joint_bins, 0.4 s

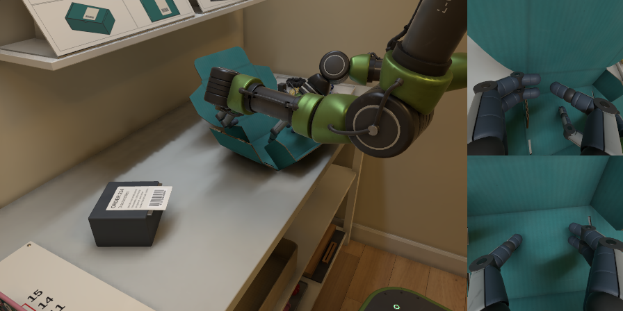R joints -22 -2 92 28 -52 93, 538 -28 802, 51 -8 -86, -5 -100 7, 73, tips 0 -46 145, 12 45 147, -12 45 147. L joints 1 8 84 65 -76 58, 615 78 869, 54 -36 -76, -24 -93 27, 13, tips 0 16 130, 12 -14 130, -12 -14 130. Torso joints 672. Base. Camera -5 747 1289, 59 -62 -51, -74 -67 -4

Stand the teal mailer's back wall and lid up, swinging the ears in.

128 127 137 125 120 133 157 128 128 128 128 128 128 128 127 127 129 107 140 135 136 106 26 128 128 128 128 128 128 128 129 127 128 128 128 128
